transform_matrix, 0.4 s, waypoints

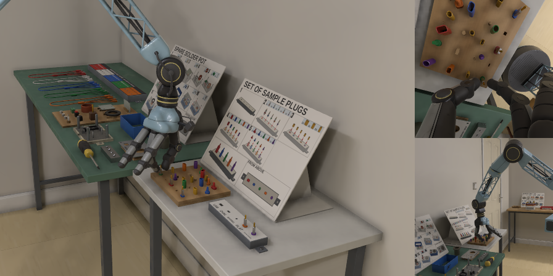R 636 187 50, -11 -7 -99, -82 -56 13, 13, tips 0 -20 176, 30 122 159, 0 17 178, -30 125 157. Camera 367 -1214 676, 26 90 -36, 96 -27 3
matrix: 0.567 -0.816 -0.111 0.636 -0.824 -0.562 -0.073 0.187 -0.002 0.133 -0.991 0.050; gripper: 0.013; thumb: 0.000 -0.020 0.176; index: 0.030 0.122 0.159; middle: 0.000 0.017 0.178; ring: -0.030 0.125 0.157

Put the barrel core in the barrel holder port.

matrix: 0.566 -0.817 -0.109 0.636 -0.824 -0.562 -0.072 0.187 -0.002 0.131 -0.991 0.045; gripper: 0.014; index: 0.030 0.125 0.157; middle: 0.000 0.017 0.177; ring: -0.030 0.124 0.157
